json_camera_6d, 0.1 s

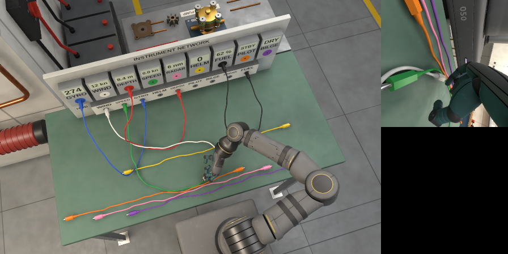R 50 156 1182, -63 20 75, -1 97 -26, 21, tips 14 16 91, 14 63 92, 5 37 63. Base. Camera 1181, -1 -37 -93
{"arm": {"position": [0.050, 0.156, 1.182], "rotation": [0.773, 0.170, 0.611, -0.008, 0.966, -0.260], "gripper": 0.021, "thumb": [0.014, 0.016, 0.091], "index": [0.014, 0.063, 0.092], "middle": [0.005, 0.037, 0.063]}, "base": [0.000, 0.000, 0.000]}

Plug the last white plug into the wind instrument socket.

{"arm": {"position": [0.054, 0.154, 1.178], "rotation": [0.773, 0.171, 0.611, -0.008, 0.965, -0.260], "gripper": 0.022, "thumb": [0.014, 0.016, 0.091], "index": [0.013, 0.063, 0.091], "middle": [0.005, 0.037, 0.063]}, "base": [0.000, 0.000, 0.000]}
